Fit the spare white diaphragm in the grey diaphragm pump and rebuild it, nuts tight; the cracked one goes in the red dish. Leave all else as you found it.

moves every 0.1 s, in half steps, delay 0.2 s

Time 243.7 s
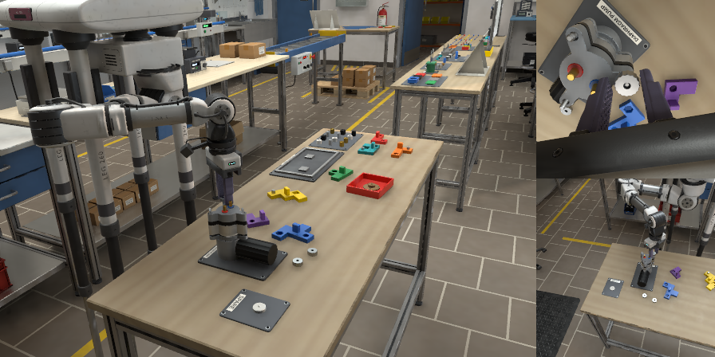C523 R470625515500600500442500582031e382567494

R500500500500372502500e506516496
R500502500500372500500
R500500500500372500500e500520498
R500500500502372500500
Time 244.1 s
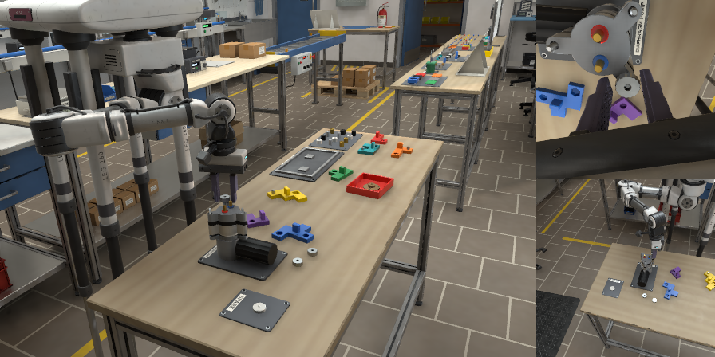C523 R470625515500600500400500506031e382572494

R500500500502372500500e502518498
R500500500502372500500
R500500500500380500489e502510498
R500500500500422500500
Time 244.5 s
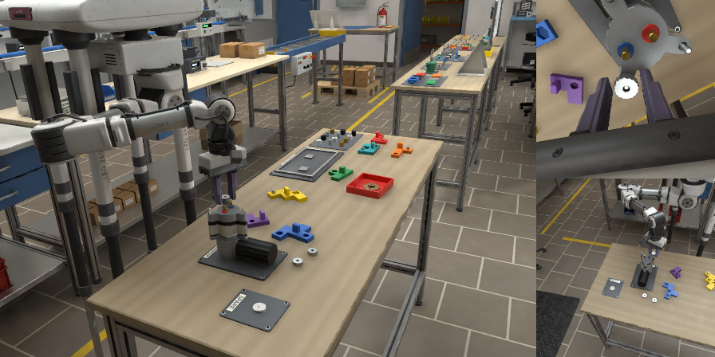C523 R470625515500600500433500425031e383576494

R500500502500468500500
hold
R500498498500500500500
hold
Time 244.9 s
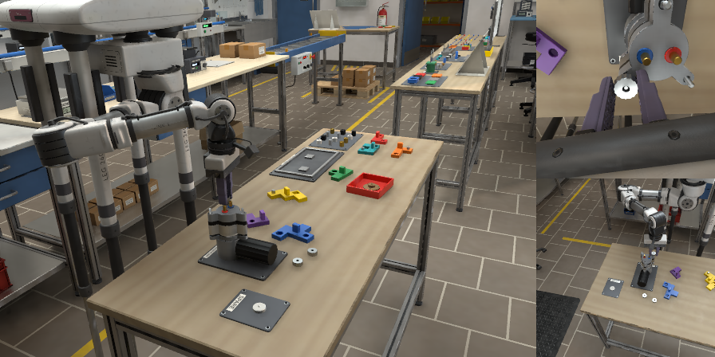C523 R470625515500600500474500403024e383578493

hold
R500498498498550500500
R500498500498600500500
R500498500498626500500e494480500
R500498500498628500500
R500498500498628500500e498474502
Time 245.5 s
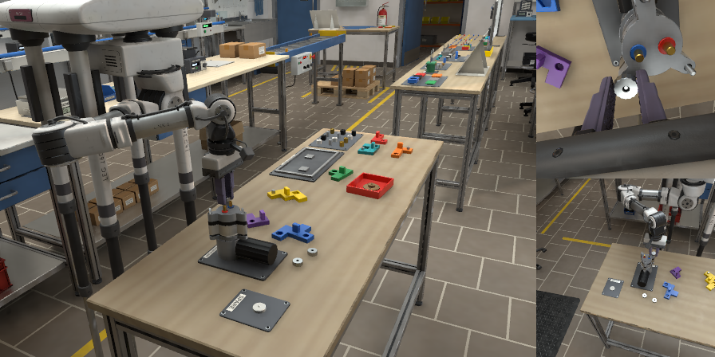C523 R470625515500600500444500417024e383578493

R500498500500628500500
R502498502500628498500
R502498502498628498500e498476502
R504500502498628498500
